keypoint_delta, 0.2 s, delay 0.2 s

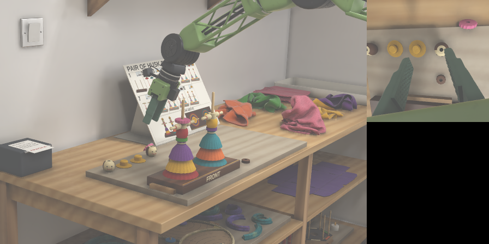R -86 452 1824, -35 93 8, 38 6 92, 50. Camera 1389, 1 24 97, 100 -3 0

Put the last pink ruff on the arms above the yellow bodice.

R498551578468486528487489519
